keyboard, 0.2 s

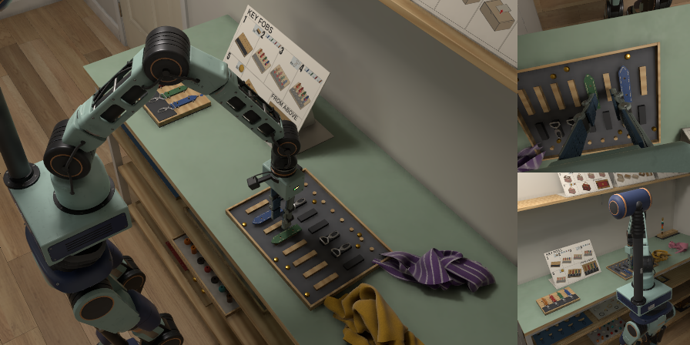R 56 1299 1085, -1 100 1, -64 -1 77, 31. Base. Camera 2211, 0 72 69, 100 0 0

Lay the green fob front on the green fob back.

> d10 s16 e3 x1
